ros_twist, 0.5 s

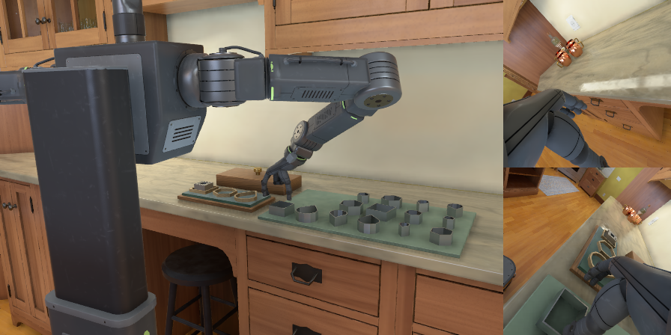R 400 -184 62, 0 1 -100, 21 98 1, 67, tips 13 0 105, 20 79 105, 6 79 105, -8 34 55, -18 33 50. L 268 540 201, 0 0 -100, -71 -70 0, 81, tips 13 10 103, 18 -89 104, 3 -90 105, -11 -90 102, -24 -88 86. Base. Camera -660 -617 403, 88 42 -22, 43 -90 -3

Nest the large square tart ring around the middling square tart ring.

right_twist: {linear: {x: -0.003, y: -0.009, z: -0.008}, angular: {x: 0.00, y: 0.00, z: 0.00}}
right_gripper: {position: 0.067}
right_thumb: {thumb_x: 0.000, thumb_y: 0.000, thumb_z: 0.000}
right_index: {index_x: 0.000, index_y: 0.000, index_z: 0.000}
right_middle: {middle_x: 0.000, middle_y: 0.000, middle_z: 0.000}
right_ring: {ring_x: 0.000, ring_y: 0.000, ring_z: 0.000}
right_little: {little_x: 0.000, little_y: 0.000, little_z: 0.000}
left_twist: {linear: {x: 0.000, y: 0.000, z: 0.000}, angular: {x: 0.00, y: 0.00, z: 0.00}}
left_gripper: {position: 0.081}
left_thumb: {thumb_x: 0.000, thumb_y: 0.000, thumb_z: 0.000}
left_index: {index_x: 0.000, index_y: 0.000, index_z: 0.000}
left_middle: {middle_x: 0.000, middle_y: 0.000, middle_z: 0.000}
left_ring: {ring_x: 0.000, ring_y: 0.000, ring_z: 0.000}
left_little: {little_x: 0.000, little_y: 0.000, little_z: 0.000}
cmd_vel: {linear: {x: 0.000, y: 0.000}, angular: {z: 0.000}}
